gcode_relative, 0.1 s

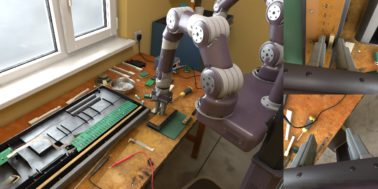R 432 -293 1041, 0 0 -100, -54 -84 0, 60. L 383 124 810, 0 1 -100, 96 27 0, 24. Base. Camera -272 793 1553, 63 -52 -57, -62 -79 4

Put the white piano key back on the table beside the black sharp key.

T2 G91 G1 X0.3 Y0.7 Z3.2
